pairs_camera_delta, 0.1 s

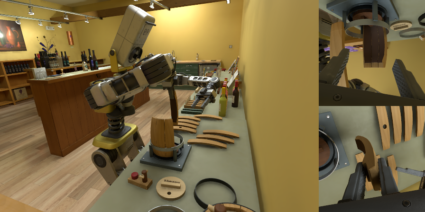R 72 -60 984, 19 77 62, 31 -64 70, 21. L 225 2 1038, -60 70 -38, 54 2 -84, 70. Base. Camera 554, -5 -95 -31

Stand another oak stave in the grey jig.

R: position x=-49 y=+1 z=-3 rotation rx=-7.1 ry=-21.9 rz=-5.8 grip=-21 | L: position x=+14 y=+38 z=-12 rotation rx=+4.8 ry=+17.1 rz=-17.8
